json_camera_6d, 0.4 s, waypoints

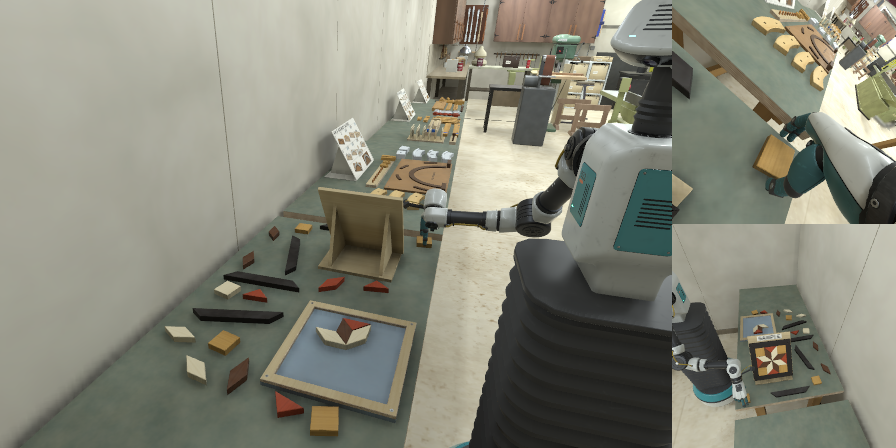R 345 51 1554, -1 90 43, 17 -42 89, 67, tips 15 5 124, 24 88 126, 6 88 125, -10 40 66, -21 40 59. Base. Camera 745, 1 -90 -43
{"arm": {"position": [0.345, 0.051, 1.554], "rotation": [-0.985, -0.084, 0.153, 0.174, -0.422, 0.889], "gripper": 0.067, "thumb": [0.015, 0.005, 0.124], "index": [0.024, 0.088, 0.126], "middle": [0.006, 0.088, 0.125], "ring": [-0.010, 0.040, 0.066], "little": [-0.021, 0.040, 0.059]}, "base": [0.000, 0.000, 0.000]}

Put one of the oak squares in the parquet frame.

{"arm": {"position": [0.345, 0.060, 1.559], "rotation": [-0.984, -0.087, 0.153, 0.175, -0.425, 0.888], "gripper": 0.068, "thumb": [0.015, 0.005, 0.124], "index": [0.024, 0.088, 0.126], "middle": [0.006, 0.088, 0.125], "ring": [-0.010, 0.040, 0.066], "little": [-0.021, 0.040, 0.059]}, "base": [0.000, 0.000, 0.000]}
